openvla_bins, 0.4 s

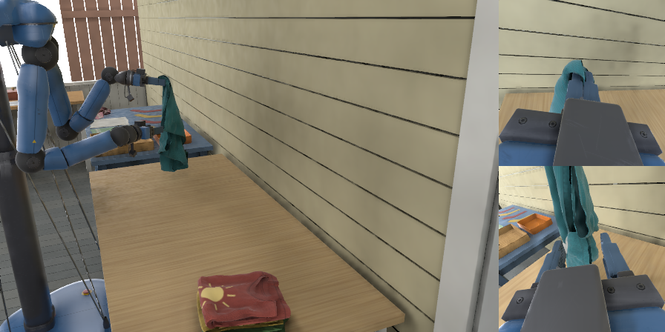R -408 -160 1908, 42 -21 88, 91 12 -40, 55. L -385 -371 1965, 98 10 19, 15 32 -94, 5. Base. Camera 753, -3 -94 -33

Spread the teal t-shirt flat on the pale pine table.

134 125 140 128 128 128 124 128 128 128 128 128 128 0 128 128 128
